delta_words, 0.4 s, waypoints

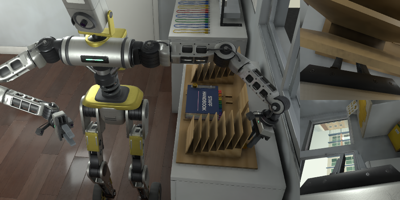R -349 874 883, 59 1 -81, -8 100 -4, 30. L 358 970 932, -40 91 2, 6 0 100, 36. Base. Camera 1894, -3 62 78, 100 5 0

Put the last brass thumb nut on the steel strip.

R left 1 tipaway 0 L left 14 down 18 away 2 tipleft 2 B500500500
